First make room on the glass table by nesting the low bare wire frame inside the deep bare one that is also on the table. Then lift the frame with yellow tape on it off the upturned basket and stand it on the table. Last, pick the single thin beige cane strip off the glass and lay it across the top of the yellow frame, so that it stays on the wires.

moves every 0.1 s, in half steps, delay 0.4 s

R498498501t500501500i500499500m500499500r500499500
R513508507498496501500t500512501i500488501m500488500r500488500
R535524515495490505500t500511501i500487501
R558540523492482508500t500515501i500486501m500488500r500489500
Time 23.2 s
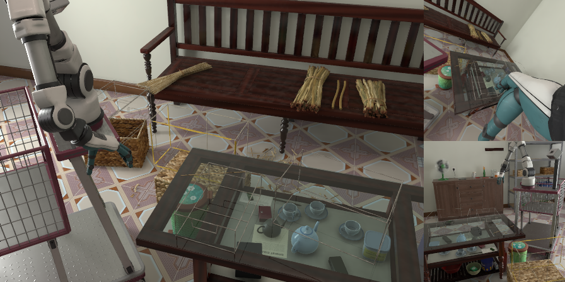C534 R422689501500600500589500547096t515488623i521606624m504606625r487607622e377558532

R575550530489478510500t500513500i500488500m500488500r500489500
R583556532487476509500t500513500i500488500m500488500r500488500
R583556532487476509500t500512500i500490500m500488500r500488500
R584556534489476510500t500501500i500501500m500497500
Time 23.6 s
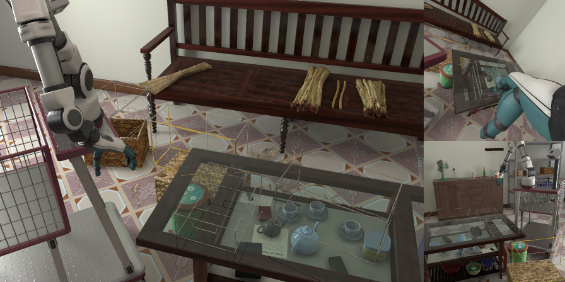C534 R429695504496600497585505553079t515500624i521592625m504595625r487595622e381560528

R586556535489476510500t501511499i500495499m500498499r500494500
R585554532487476509500t500503500i500496500m500495500r500495500
R586556533487476509500i500495500m500495500
R585554530487476509500t499500500i500498500m500496500
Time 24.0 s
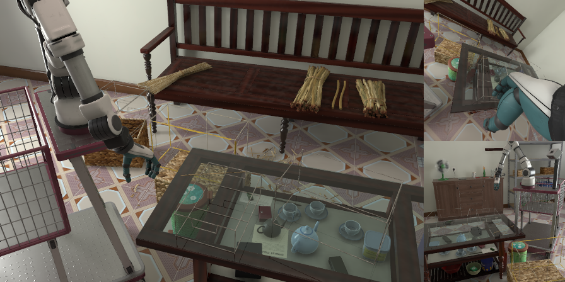C534 R447707510490599487573516566053t515513624i521581626m504582625r488582622e396567519

R585554530487476509500t500511498i500494499
R585554530487476509500t502524495i500487498m500495499
R587554531487476509500t500498500i500501500m500499500
R580554527490478508500i500505501
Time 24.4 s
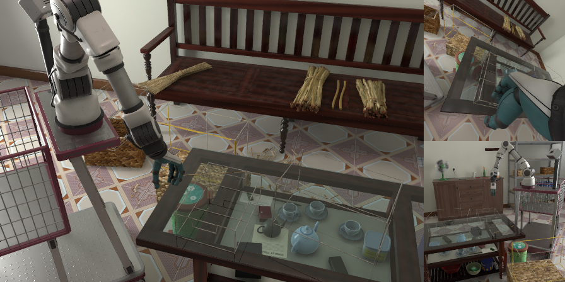C534 R465720516486596476559527576045t515517624i521577625m504578625r488577622e420576518

R575562522490478508500
R558570507490482508500e589572538
R537576493493488504500e568574516
R515572483496492501500
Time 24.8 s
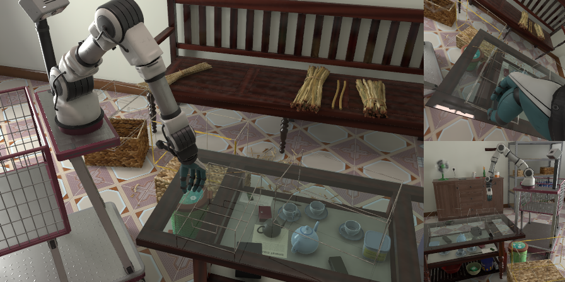C534 R484732522484593466543537582036t515524623i521574625m504575625r488577622e444587527

R499562479
R494536484
R496514493
R498500499500500500500
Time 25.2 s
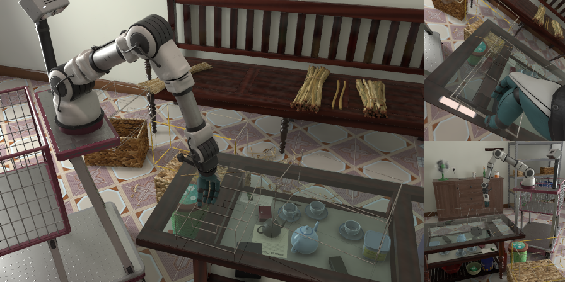C534 R493749521484590460533543584044t515517624i521576626m504576625r488577622e459603531

hold
hold
R495508495
R491530485
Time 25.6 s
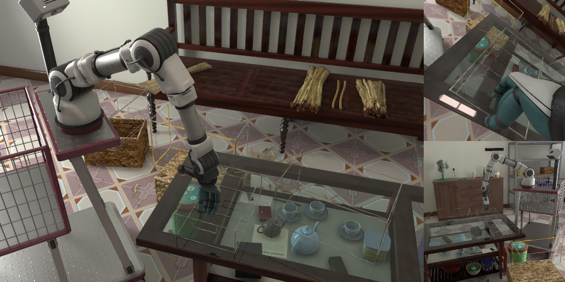C534 R492754519484590459532544584044t515517624i521576626m504576625r488577622e460607528

R490548477
R489556472
R487558470
R487558470
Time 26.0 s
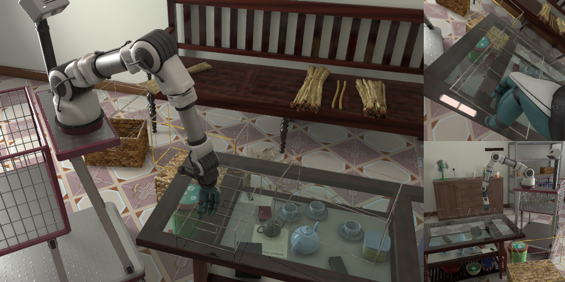C534 R492757518484590459532544584044t515517624i521576626m504576625r488577622e460610526

R488556474
R492548477
R494532484
R496512493
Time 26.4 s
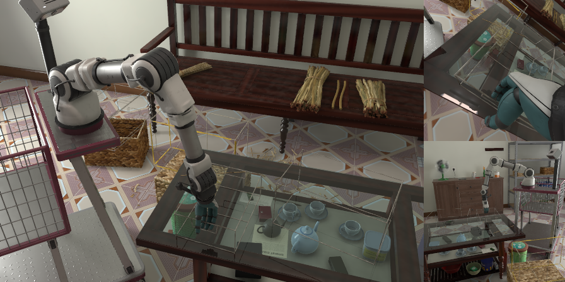C534 R489770511484590459532544584044t515517624i521576626m504576625r488577622e461622519

hold
hold
hold
hold
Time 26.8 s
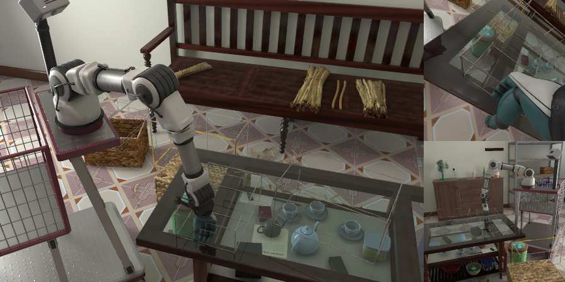C534 R488778508484590459532544584044t515517624i521576626m504576625r488577622e460629515

hold
R498492501
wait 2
R498498501500502500500
hold
Ri500494500m500493500r500492500
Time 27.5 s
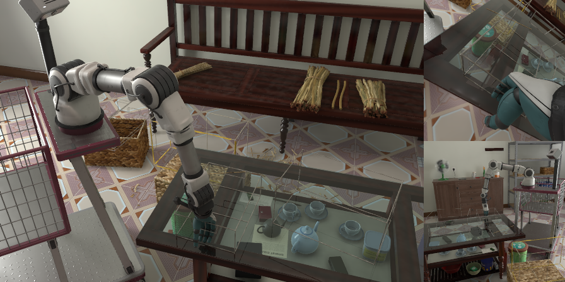C534 R488777508484590459532544584044t515517624i521576626m504576625r488577622e460629515

Ri501492501m499492502r498491501
Ri501484496m500485494r499484496
Ri501484496m501485494r500485495
Ri500484495m501485493r502485494
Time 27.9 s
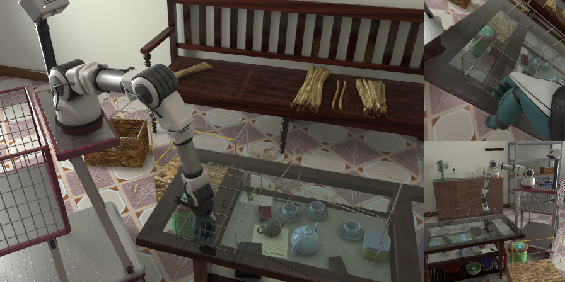C534 R488777508484590459533544584044t515517624i521576626m504576625r488577622e460629515

Ri499485493m501486492r502486493
Ri498486492m500487491r502487492
Ri498486492m500487491r502487491
Ri498487491m501489490r502488491
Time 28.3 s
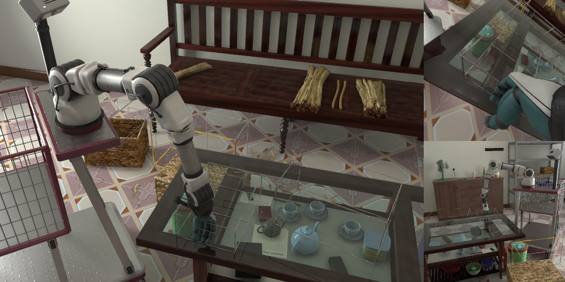C534 R488778508484590459533544584027t515517624i522559622m504559620r487559618e460629515

Ri499489491m501489489r502489490
Ri499493493m500490489r502490489
Ri500496494m500491488r501491489
Ri500498495m500492488r501492488
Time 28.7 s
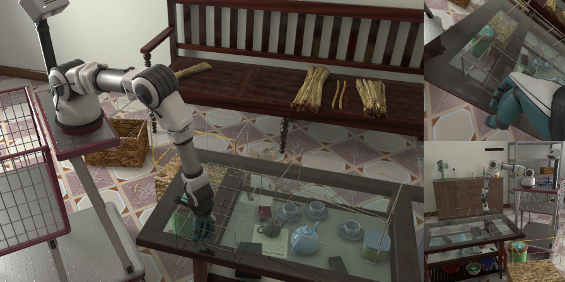C534 R488778508484590459533544584010t515517624i520541614m505543610r489542609e460629515

Ri500500496m500500495r500499495
Ri500499495m500497491r500495490
Ri500498495m500499493r500496490
Ri500498494m500498491r500496490
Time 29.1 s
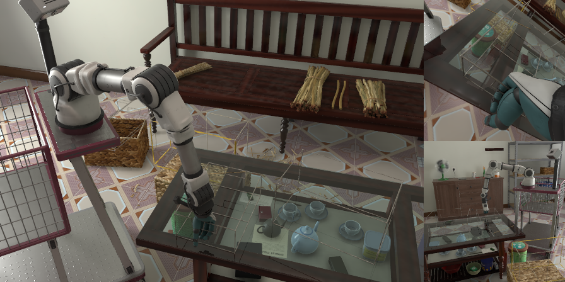C534 R488777508484590459533544584000t515517624i519532604m505531596r491530595e460629515

Ri500499494m500500494r501497490
Ri500499495m500501495r501498490
Ri500500495m500502495r501498490
Ri500500495m500502495r500500493
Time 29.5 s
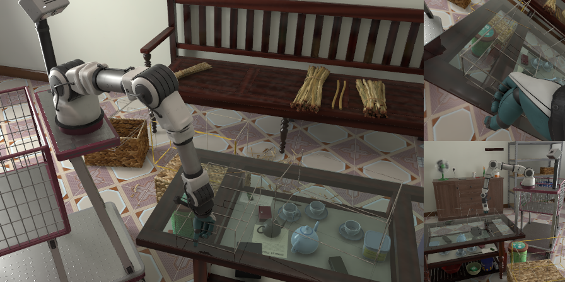C534 R488778508484590459533544584000t515517624i519530598m505527585r492524583e460629515

Ri500500495m500502495r500501496
Ri500500495m500502496
Ri500501495m500503496
Ri500501495m500503496
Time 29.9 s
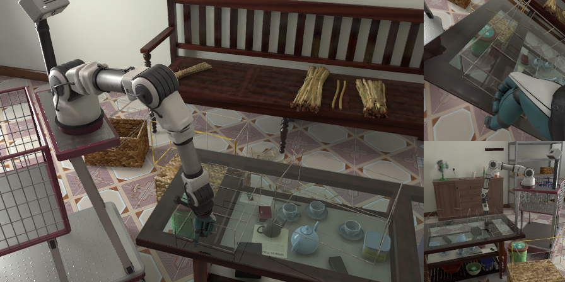C534 R488778508484590459533544584000t515517624i519529591m505529578r493522572e460629515

Ri500501495m500503496
R499494502i500501495m500503496
R499488502503500497500i500501495m500503496
R501482504507498496500i500502496m500503497
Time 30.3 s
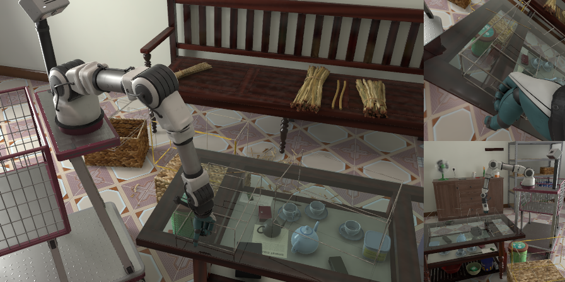C534 R488778508484590459533544584000t515517624i519530585m505531573r492523569e460629515

R501478504509500496500i500502496m500503497
R502478507511500497500i500502496m500503497
R500478506512500495500i500502496m500503497
R500480506510500494500i500502496
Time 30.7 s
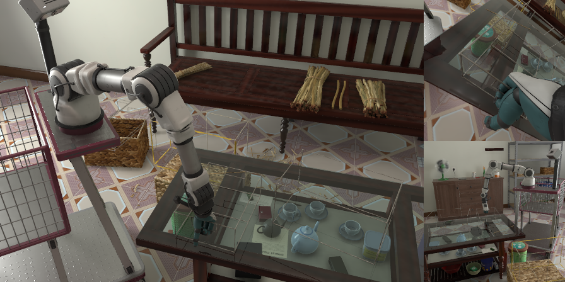C534 R488777508484590460533543584001t515517624i519531579m505535568r492524569e460628514

R502480507510500494500i500502496
R502480509509500496500i501502497m500501500
R502478509509500496500i501503497e485494488
R499478510512500495500i501503497e483494485
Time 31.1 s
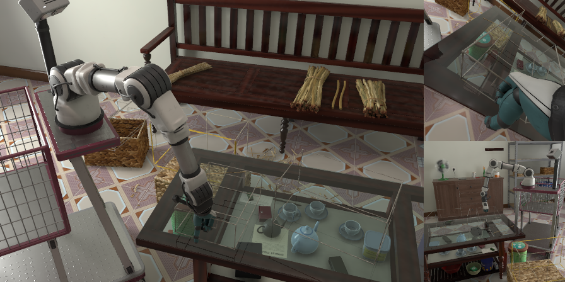C534 R489773510487594468534535587005t515517624i519534573m505540564r492524569e454626508

R497478520512506495500i500503497e478494482
R491482535510514494500i500503496
R485486550507524496500
R479490565505534495500
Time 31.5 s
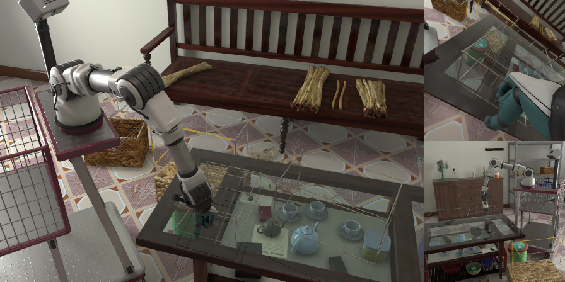C534 R490769512490596474535528589007t515517624i520537569m505540564r492524569e450624506

R479492573505538497500i501503497m500500499
R478494575505536497500
R481494580503536497500i501503496
R484494578503538497500i500502496m500499498
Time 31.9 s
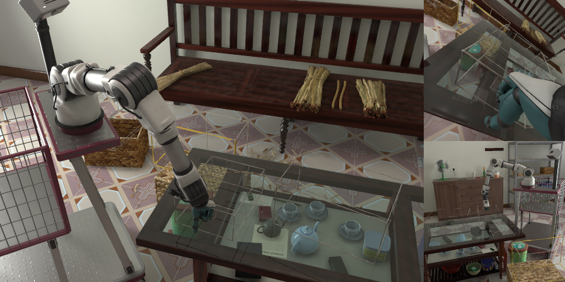C534 R488767520490597480547522585008t515517624i520540566m505540565r492524570e445622502

R486494579503538497500i499502495
R488494579503536497500e464568457
R491496582503536497500e470582463
R493496581503536497500e482588473
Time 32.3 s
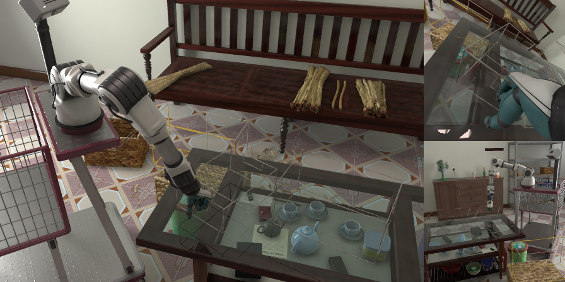C534 R484767534486598484566521572009t515517624i521542565m505540564r492524570e440624497

R497496582503538495500e495590486
R500496581502538494500e509592498
R502498581501536496500e522590512
R504498582501534496500e531588523
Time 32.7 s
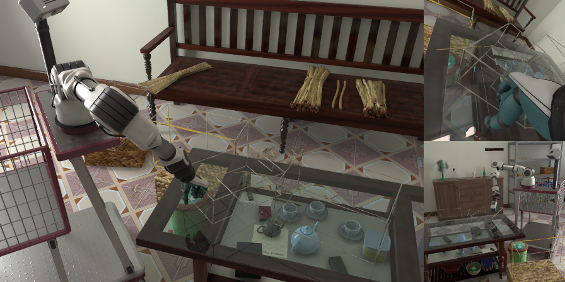C534 R481766554483598490585520548009t515517624i520543563m505539563r492523569e434641489

R508500581501536496500e540586535
R511500577501536496500e546580545
R513500578501536496500e550576554
R517500579501536498500e554572562
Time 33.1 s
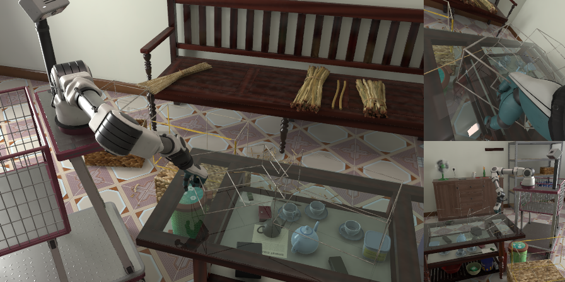C534 R482767569482598495595519526009t515517624i520543563m505539563r492523569e437654490

R520500573501534498500e553566567
R523500572499534498500e553558574
R523502570499534496500e563528585
R527502569499536496500i501498501m500501501r500500499e567512590
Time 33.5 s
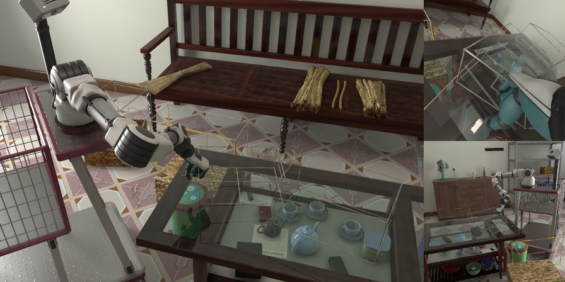C534 R484767588482598501598518497009t515517624i520543563m505539563r492523569e450674502

R531502564499534496500m500502502r500500498e565496591
R530502559499532498500i502498502m500502503r500501497e556498587
R528500553499528498500m500502502e548492579
R523498539499522498500i501501498m500502500e535486563
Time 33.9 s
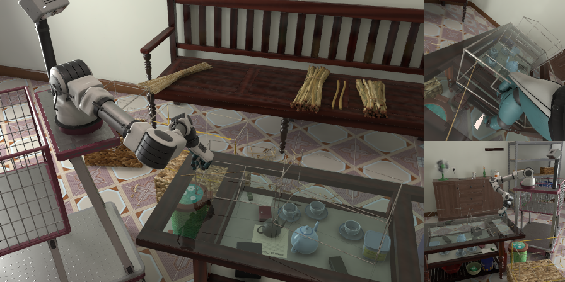C534 R489768602482598505595519475009t515517624i520543563m505539563r492523569e459681514

R513498522497512497500i499502496m500501498e523486539
Re509494515
hold
hold
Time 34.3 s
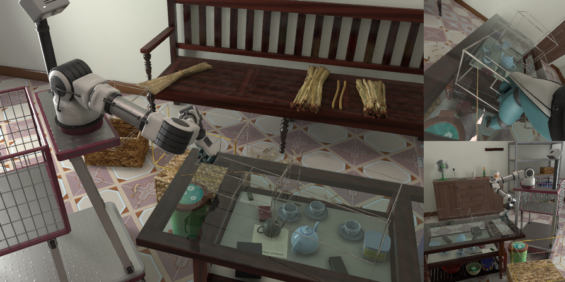C534 R496770615484598509586518452009t515517624i522540566m505541566r492524567e472679535

R518498488497502495500i500501498m500497499
R538502475496502493500m500496498
R555502465i500502497m500496498e496490484
R564500459e493490480
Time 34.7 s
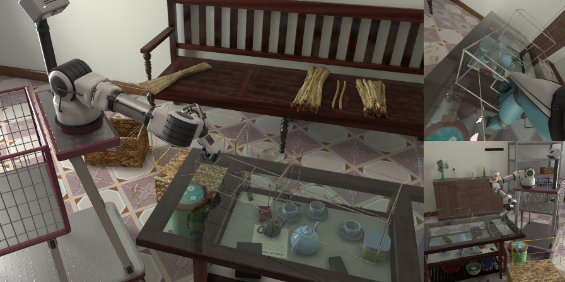C534 R497770617485598509584518449010t515517624i521542565m505542565r492525567e473679537

R569500456i499503496m500500498e493488480
R571500457m500503499e496488484
R574500453e495490486
R574498455e496492491
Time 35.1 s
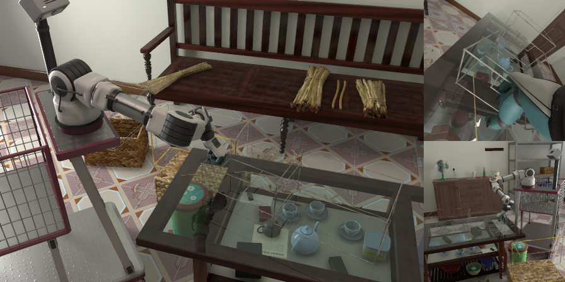C534 R506771611487599508584515448008t515517624i521542564m505538564r492525567e473677535

R572498455e500494494
R572498455e501496498
R574500453e502498501
R572500455e503500505
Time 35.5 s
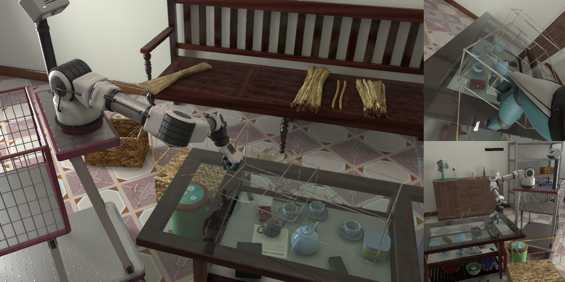C534 R522772602486599508584516448010t515517624i520544563m505540563r492525567e471675531

R571500457e504502509
R571498457e505506514
R566500459e506510516
R560504462
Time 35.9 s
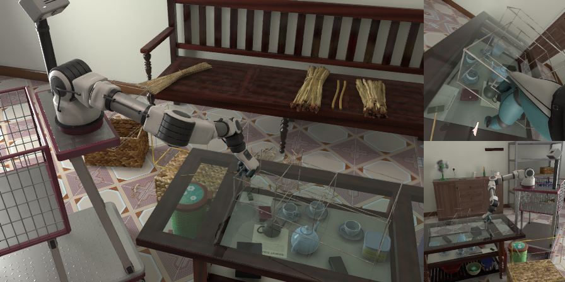C534 R538773592486599508584516448010t515517624i520544563m505540563r492525567e471674530

R545510470499500498500
R530516481501500498500
R517518490500500500500
R507516496500500500500
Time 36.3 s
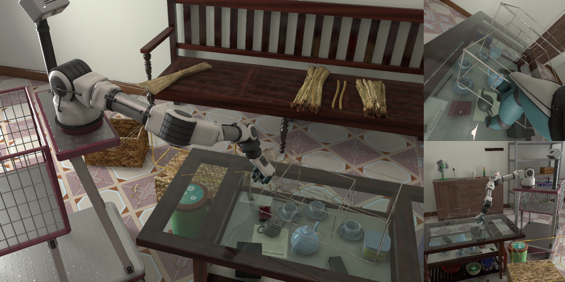C534 R553774583486599508584516448010t515517624i520544563m505540563r492525567e472675533

R501506498
R498500499
hold
hold
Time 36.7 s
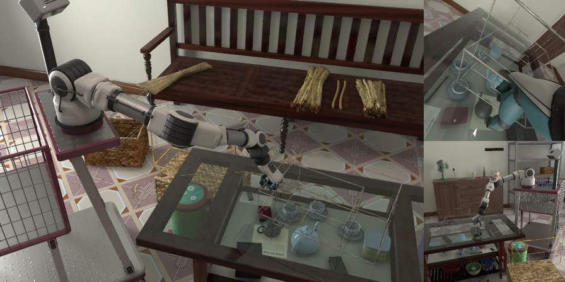C534 R559779579485598509584518448010t515517624i520544563m505540563r492525567e473678536

R498494501500500500500i501499500m500500501
Ri500499500m500500501
Rt500499500i500501500r500501501
R500496500t500496501i500502500m500502501r499502502
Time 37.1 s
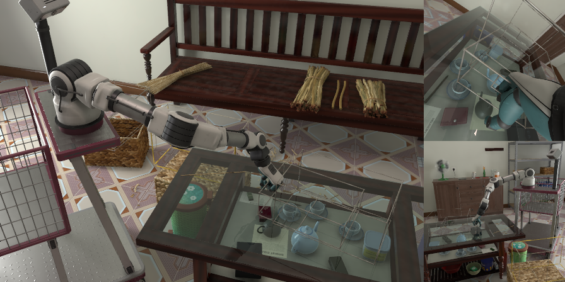C534 R559780579485598509584518448010t515517624i520544563m505540563r492525567e473679537

Rt500494500i500502500m500503501r499503503
Rt500494500i501502531m500509535r496524537
Rt500498500i502525556m499530555r495546549
Rt500499500i503545554m500538552r496553544
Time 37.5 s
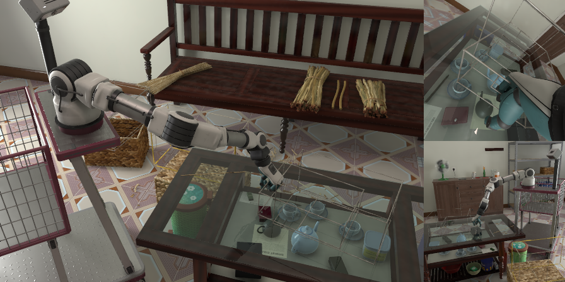C534 R559780579484598509583519448011t515516624i520543565m505540564r492525568e473679537

Ri502537529m501528527r499530518
Ri499518507m498515507r501514504
Ri499503502m499508503r500507502
Rt500499500i499502502m499507503
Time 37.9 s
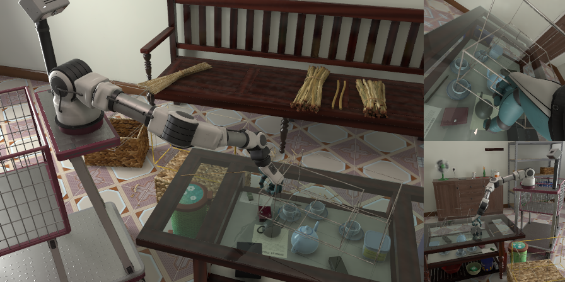C534 R559780579484598509584518448036t515511624i522562618m506563616r487564616e473678537

Ri499502501m500505502r500506501
hold
Ri500501500m500501500
R498492501m500501500
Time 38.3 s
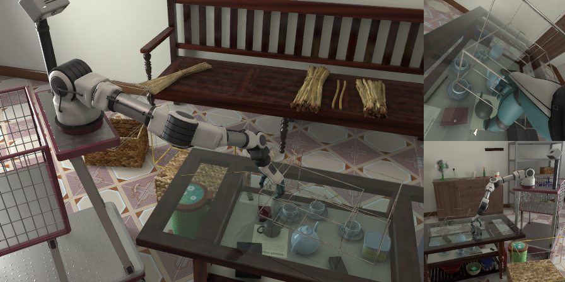C534 R559780579485598509584518448054t515511625i522581625m504579624r488580621e473678537

R498470501497500497500
R495442503496500493500e499470481
R495416503494500490500e497454472
R495404503493500488500e497444472
R495398505493500488500e500438477
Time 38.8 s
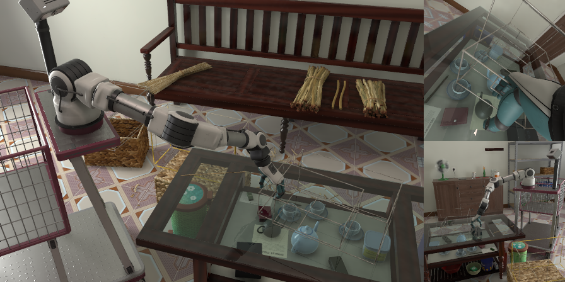C534 R559779579485598509584518448058t515510624i521583625m504583625r488584621e473677537

R490406508491500487500e497442481
R475438516488500482500
R458470526485500478500
R451496531486500476500
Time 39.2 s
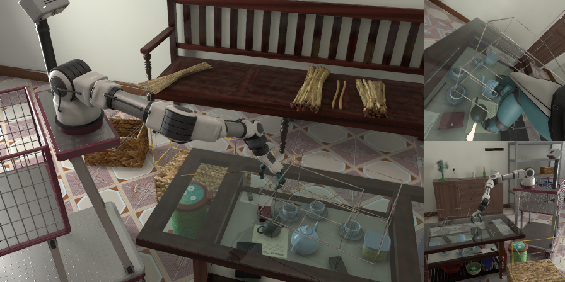C534 R559762580493600504585509447058t515510624i521583625m504583625r488584621e473665531

R451508529486500476500
R465528522486500476500e508532519
R482544512485500478500e508548525
R495552503487500480500e507552527
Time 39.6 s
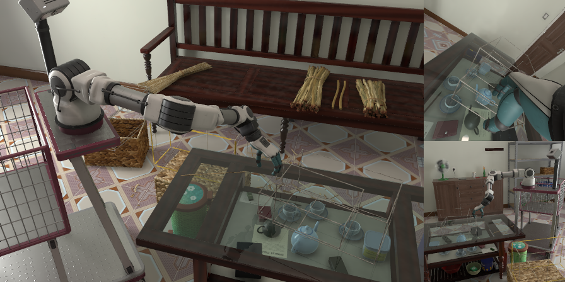C534 R553751583507600495585492447058t515510624i521583625m504583625r488584621e473659530

R501548498490500483500e506546526
R501530498494500490500e502530515
hold
hold
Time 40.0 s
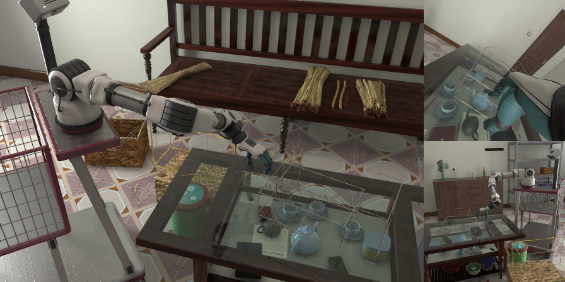C534 R548758586523596485582473449058t515510624i521583625m504583625r488584621e474667534

hold
R512498493
R527500484
R539498477
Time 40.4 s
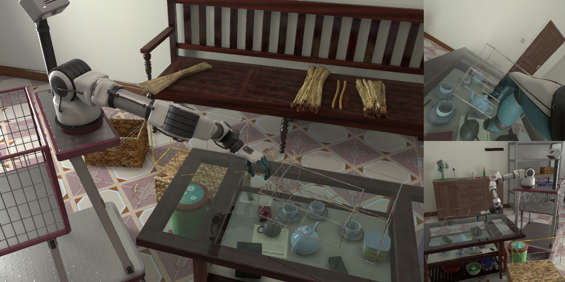C534 R549764586529594482580466450058t515510624i521583625m504583625r488584621e475671536

R547496471
R550496468e498504499
R550496468e498508499
R543498472
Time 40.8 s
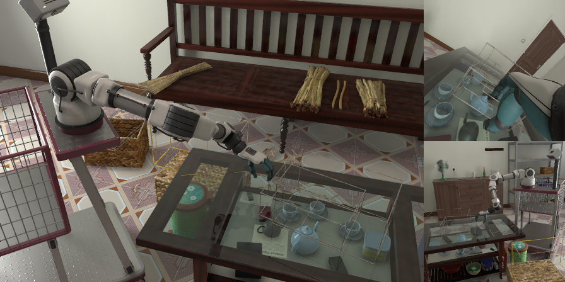C534 R554765583529594482580466450058t515510624i521583625m504583625r488584621e475670537

R533498478
R527498482
R524496486
R513496491
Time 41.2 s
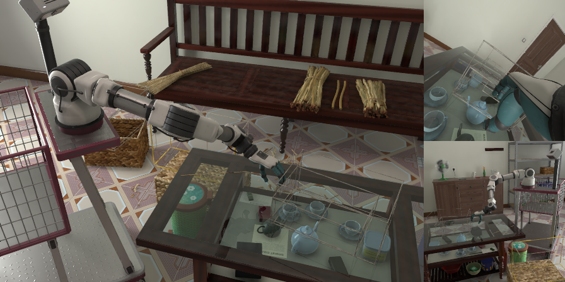C534 R564765576529594482580466450058t515510624i521583625m504583625r488584621e475671537

hold
hold
hold
R473496516t500510500i500495500m500495500r500495500
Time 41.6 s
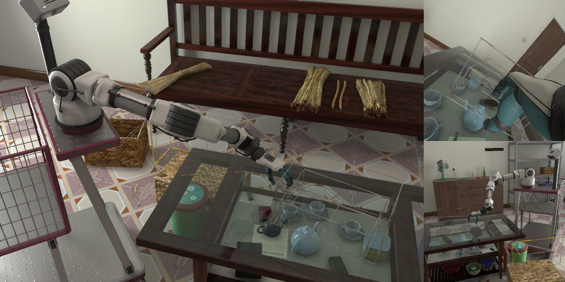C534 R569765573529594482580466450058t515510624i521583625m504583625r488584621e475671538

R446496533500498500500e496500491
R431496550500494500500t500505500i500495500r500495500e496500491
R428496562499490502500t500504500i500495500m500495500r500495500e499498496
R430496577501480504500i500495500m500495500r500495500e503492503
R434496586500472508500t500499500i500499500m500501500e504488507
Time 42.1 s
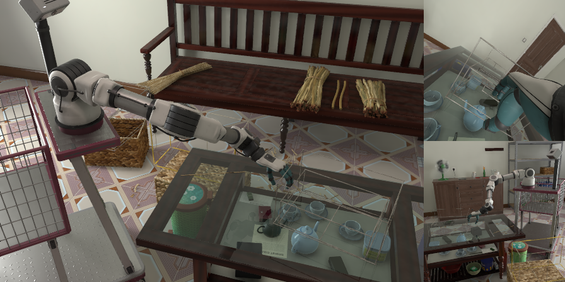C534 R568765574529594482580466450056t515511625i521582625m504582625r488583621e475671538

R437496591500466508500t501509498i500494499m500498500e508488510
R439496592502466509500t500500499i500499500m500500501e507488514
R438496593502464509500t501510498i500494499m500496499e508488517
R438498593502464509500t499497501i500501500m500498500e511490521
